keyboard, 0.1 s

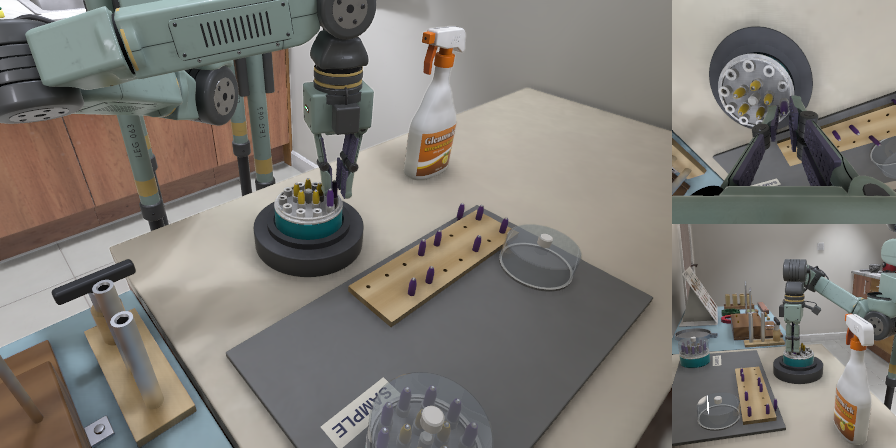R 7 340 563, 0 100 0, 96 0 29, 13. Base. Camera 456, 1 60 80, 100 -2 0

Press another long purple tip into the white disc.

> r1 z11
